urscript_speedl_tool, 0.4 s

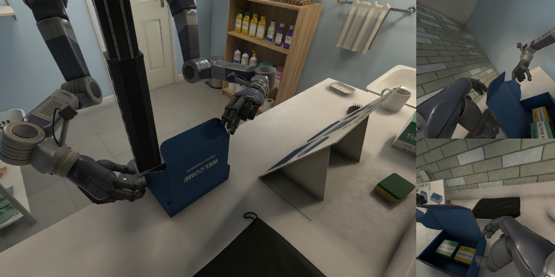R -166 425 332, 58 67 46, 63 -1 -78, 45, tips 15 17 124, 23 76 125, 6 77 125, -10 40 66, -21 39 59. L 70 364 471, -39 67 -64, 29 74 60, 76, tips 15 -1 124, 24 -92 125, 6 -92 125, -10 -40 66, -21 -39 59. Base. Camera 559, 2 66 76, 100 -2 0

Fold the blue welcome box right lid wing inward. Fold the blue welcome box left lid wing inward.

speedl(in_tool([0.041, 0.000, 0.057, 0.01, 0.01, 0.00]), a=5) # right
rq_move(135) # right
set_thumb([0.000, 0.000, 0.000]) # right
set_index([0.000, 0.000, 0.000]) # right
set_middle([0.000, 0.000, 0.000]) # right
set_ring([0.000, 0.000, 0.000]) # right
set_little([0.000, 0.000, 0.000]) # right
speedl(in_tool([0.027, -0.038, 0.053, 0.00, 0.00, 0.00]), a=5) # left
rq_move(53) # left
set_thumb([0.000, 0.000, 0.000]) # left
set_index([0.000, 0.000, 0.000]) # left
set_middle([0.000, 0.000, 0.000]) # left
set_ring([0.000, 0.000, 0.000]) # left
set_little([0.000, 0.000, 0.000]) # left
set_base([0.000, 0.000, 0.000])
